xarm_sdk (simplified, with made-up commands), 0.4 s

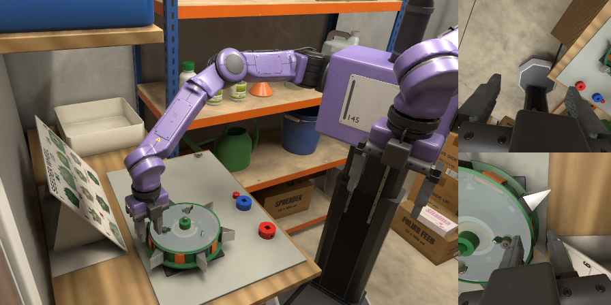R 631 -355 105, 0 0 -100, 97 -25 0, 36. L 526 125 422, 0 0 -100, 0 -100 0, 94. Base. Camera 1068 184 770, -70 -49 -52, -61 79 7
right.set_servo_cartesian([630.9, -354.9, 105.3, -179.9, 0.1, 75.7])
right.set_gripper_position(327)
left.set_servo_cartesian([525.9, 125.2, 421.9, 180.0, 0.0, 0.0])
left.set_gripper_position(850)
base.move(0.0, 0.0, 0.0)

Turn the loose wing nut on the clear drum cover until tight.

right.set_servo_cartesian([596.1, -347.8, 104.9, -179.8, 0.3, 83.0])
left.set_servo_cartesian([525.2, 124.3, 422.3, 180.0, 0.0, 0.0])
